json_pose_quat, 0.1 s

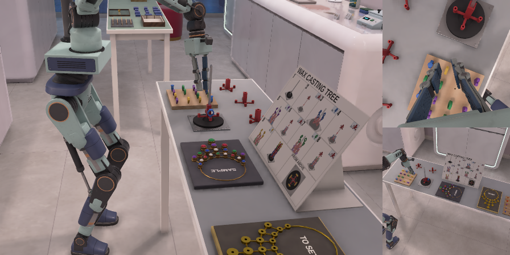R 531 -203 97, 15 -25 -96, -68 -73 8, 26. Base. Camera 516 -1766 658, -1 90 -43, 100 3 3
{"arm": {"position": [0.531, -0.203, 0.097], "rotation": [0.089, 0.922, -0.358, 0.116], "gripper": 0.026}, "base": [0.000, 0.000, 0.000]}

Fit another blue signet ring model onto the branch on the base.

{"arm": {"position": [0.540, -0.171, 0.096], "rotation": [0.110, 0.889, -0.428, 0.123]}}
